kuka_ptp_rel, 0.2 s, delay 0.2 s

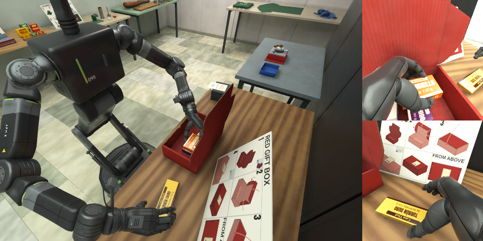R joints 42 44 -39 71 97 -48 -12, 575 -251 78, -3 57 -82, 95 27 15, 96, tips 15 -9 123, 21 101 126, 4 103 125, -13 104 122, -28 101 104. L joints 42 38 -59 97 36 -29 69, 539 47 93, 13 -69 -71, -98 2 -20, 50, tips 15 -13 124, 21 -75 125, 4 -80 125, -12 -78 122, -27 -77 109. Torso joints 326. Base. Camera 754 -370 712, -39 59 -71, 84 54 -1

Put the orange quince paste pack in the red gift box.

L: PTP_REL {A1 -0.69, A2 -0.62, A3 -0.32, A4 -1.73, A5 -0.17, A6 1.62, A7 -0.69}
L: GRIP(35.3)
